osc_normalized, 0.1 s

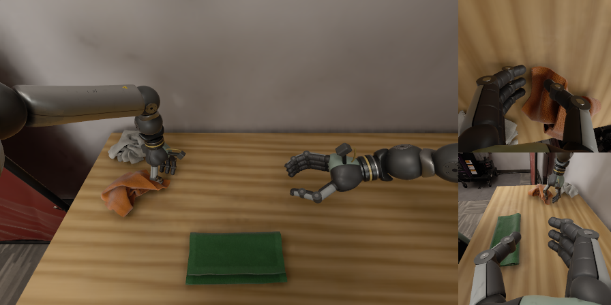R 425 -170 1001, 7 91 -41, 100 -4 7, 47, tips 0 -33 145, 23 31 147, 0 32 146, -23 31 147. L 565 241 823, -12 3 -99, -96 25 12, 30, tips 0 25 145, 23 -23 147, 0 -23 147, -23 -23 147. Base. Head 0 49. Camera 133 -1 1444, 66 0 -75, 0 -100 0

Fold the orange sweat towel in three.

[0.000, 0.000, 0.000, 0.000, 0.000, 0.000, 0.26, 0.000, 0.000, 0.000, 0.000, 0.000, 0.000, 0.000, 0.000, 0.000, 0.000, 0.000, 0.000, -0.003, 0.001, -0.034, 0.000, 0.000, 0.000, 0.52, 0.000, 0.000, 0.000, 0.000, 0.000, 0.000, 0.000, 0.000, 0.000, 0.000, 0.000, 0.000, 0.000, 0.000, 0.000, 0.000, 0.000]
